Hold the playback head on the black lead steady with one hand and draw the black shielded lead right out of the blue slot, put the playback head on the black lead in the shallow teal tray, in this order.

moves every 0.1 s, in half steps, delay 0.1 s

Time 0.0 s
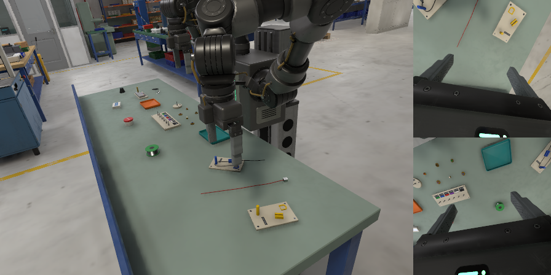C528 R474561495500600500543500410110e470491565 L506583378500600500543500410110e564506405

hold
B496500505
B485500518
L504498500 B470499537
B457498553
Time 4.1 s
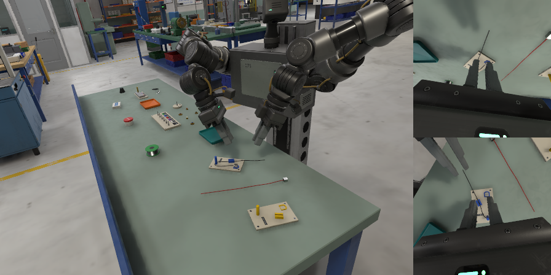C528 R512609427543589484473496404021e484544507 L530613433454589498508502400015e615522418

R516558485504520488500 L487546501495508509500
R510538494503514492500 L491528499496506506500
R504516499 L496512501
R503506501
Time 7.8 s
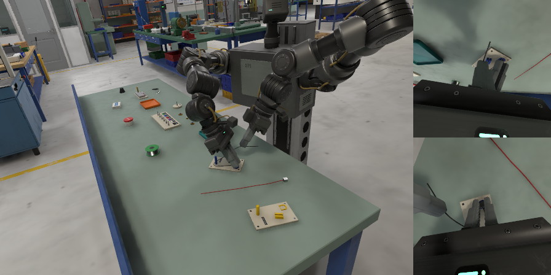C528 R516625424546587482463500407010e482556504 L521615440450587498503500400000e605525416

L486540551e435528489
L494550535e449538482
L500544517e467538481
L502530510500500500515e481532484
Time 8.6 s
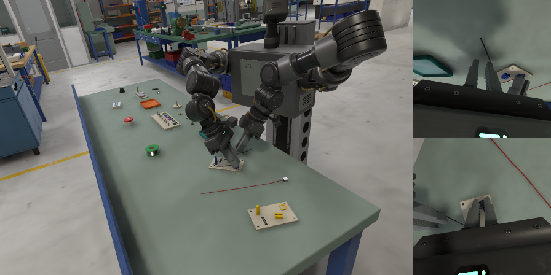C528 R516625424546587482463500407010e482556503 L519626450450587498503500400015e590533413

hold
R501488502 L502490499500502500500
R501474502 L506476500
R501450502 L516452498498504501500
R499430503 L525436492496506500500
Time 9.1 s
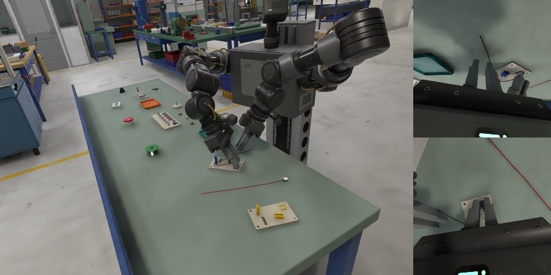C528 R516622424546587482463500407010e482555504 L519623449450587499503500400015e592532413

R497418510 L537428474494510500500
R496420521500502500500 L547430457491514499500
R490440539500510500500 L554440446493514499500
R485458554500520500500 L550450448493512499500
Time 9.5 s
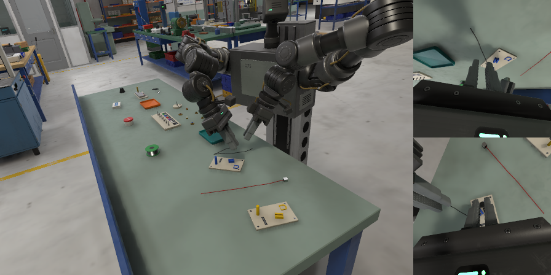C528 R515606428546587481461500408010e480544509 L528609442450586498494495400015e613526415

R477476572499530498500e391494567 L538464461496508500500
R473484584499536498500e384508577 L523476476
R470494598500540500500 L510488487497502499500
R469498605500542500500
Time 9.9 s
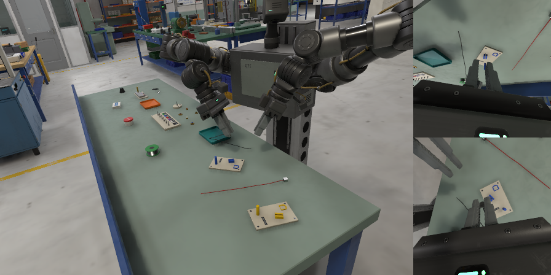C528 R511603441541587472444500417010e464544519 L534603437450586499491493401015e624528416

R469504610502542499500
R468504612502542499500 L501500502500500500500
R469506611502542499500
R469508610502542499500
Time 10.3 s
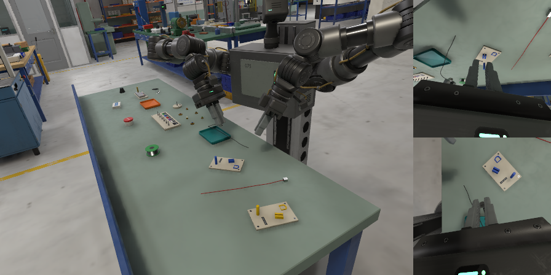C528 R505603461532586461423499436010e447546535 L534603436450587498490492401015e625528416

R472514595502540499500
R476524579502538499500
R484546552502538499500
R490562528502536499500
